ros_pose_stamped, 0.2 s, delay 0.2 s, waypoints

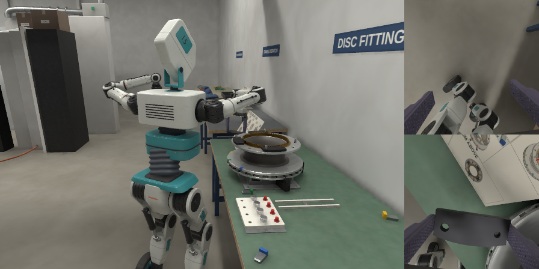R 551 -172 193, 0 0 -100, -18 -98 0, 120. L 305 290 301, 0 0 -100, 85 -53 0, 128. Base. Camera -1049 -745 665, 85 44 -28, 46 -89 -1
right_pose: {position: {x: 0.5515, y: -0.1724, z: 0.1927}, orientation: {x: 0.996, y: -0.091, z: -0.001, w: 0.001}}
right_gripper: {position: 0.1198}
left_pose: {position: {x: 0.3045, y: 0.2905, z: 0.3013}, orientation: {x: 0.876, y: 0.483, z: -0.002, w: 0.000}}
left_gripper: {position: 0.1280}
base: {forward: 0.0000, left: 0.0000, turn_left: 0.000}

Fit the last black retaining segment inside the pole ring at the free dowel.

right_pose: {position: {x: 0.5478, y: -0.2046, z: 0.2425}, orientation: {x: 0.998, y: 0.060, z: -0.001, w: 0.002}}
right_gripper: {position: 0.1000}
left_pose: {position: {x: 0.3041, y: 0.2906, z: 0.3010}, orientation: {x: 0.878, y: 0.479, z: 0.000, w: 0.000}}
base: {forward: 0.0006, left: 0.0002, turn_left: 0.001}
